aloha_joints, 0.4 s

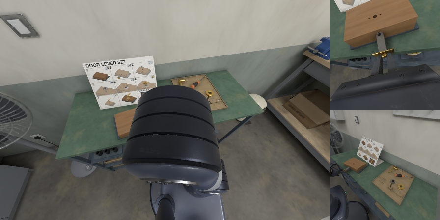R joints -89 29 134 79 -41 157, 209 297 832, 65 33 -69, 45 -89 0, 15. Torso joints 428. Camera 11 159 1442, 57 3 -82, 6 -100 0
[-1.550, 0.511, 2.330, 1.379, -0.710, 2.733, 0.14, 0.428]

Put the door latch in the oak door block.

[-1.431, 0.527, 2.280, 1.295, -0.670, 2.696, 0.00, 0.428]
